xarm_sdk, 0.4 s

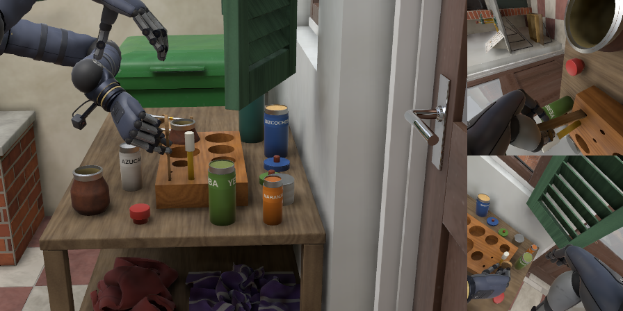R 495 -119 1082, 0 0 -100, 100 0 0, 96, tips 15 -12 123, 21 106 124, 4 106 125, -13 107 122, -28 104 102. L 544 -41 871, 84 14 -52, -4 98 19, 4, tips 15 -33 125, 15 -61 125, 7 -45 64, -10 -42 58, -22 -40 52. Base. Camera 660 -1322 1321, 2 94 -35, 100 -3 -1
right.set_servo_cartesian([494.9, -119.1, 1082.0, -180.0, 0.0, 90.0])
right.set_gripper_position(850)
right.move_thumb(14.9, -12.1, 123.0)
right.move_index(21.1, 105.7, 124.2)
right.move_middle(4.0, 106.3, 125.3)
right.move_ring(-12.5, 106.7, 121.6)
right.move_little(-28.1, 104.4, 102.2)
left.set_servo_cartesian([544.5, -41.0, 870.6, 159.9, 56.3, 165.5])
left.set_gripper_position(40)
left.move_thumb(15.1, -33.4, 124.5)
left.move_index(15.4, -61.1, 125.4)
left.move_middle(6.8, -44.7, 63.9)
left.move_ring(-9.7, -41.5, 57.8)
left.move_little(-21.6, -40.5, 52.5)
base.move(0.0, 0.0, 0.0)

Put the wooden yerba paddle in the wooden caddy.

right.set_servo_cartesian([494.7, -119.2, 1082.0, -180.1, 0.0, 90.0])
right.move_thumb(14.9, -12.0, 123.1)
left.set_servo_cartesian([544.4, -43.8, 865.6, 163.6, 56.5, 168.5])
left.set_gripper_position(0)
left.move_thumb(15.2, -41.1, 122.5)
left.move_index(16.4, -53.6, 123.4)
left.move_ring(-9.8, -41.7, 57.6)
left.move_little(-21.2, -40.2, 52.4)
base.move(0.1, 0.0, 0.0)
